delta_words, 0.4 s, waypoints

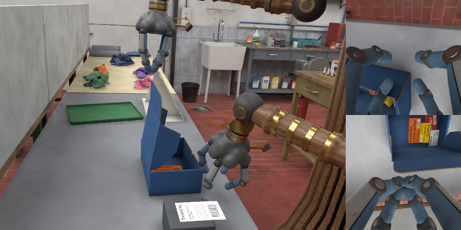R -61 196 1064, -7 99 -11, -60 -13 -79, 4, tips 0 -11 181, 11 1 181, 0 13 181, -11 1 181. L 167 498 876, -15 92 35, 79 32 -52, 64, tips 0 42 178, 42 0 179, 0 -42 179, -42 0 179. Base. Camera 558, 2 33 95, 100 -6 0

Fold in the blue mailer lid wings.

R right 8 up 3 near 40 tipaway 0 close 4t500507496i490499495m500491496r510499495 L left 8 up 18 near 12 tipaway 0 open 1t500500500i500500500m499499500r500500500 B500500500
